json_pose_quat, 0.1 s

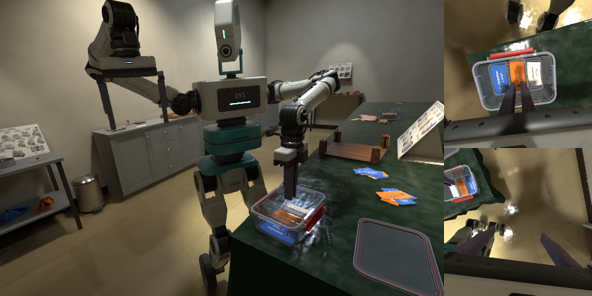R 347 -413 378, 0 0 -100, 0 -100 0, 128. L 489 -4 102, 0 0 -100, -39 92 0, 13. Base. Camera 970 -407 464, -89 33 -30, 37 93 -8
{"right": {"position": [0.347, -0.413, 0.378], "rotation": [0.000, 1.000, -0.001, 0.000], "gripper": 0.128}, "left": {"position": [0.489, -0.004, 0.102], "rotation": [0.001, -0.199, 0.980, -0.001], "gripper": 0.013}, "base": [0.000, 0.000, 0.000]}

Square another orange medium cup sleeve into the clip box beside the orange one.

{"left": {"position": [0.494, -0.002, 0.060]}}
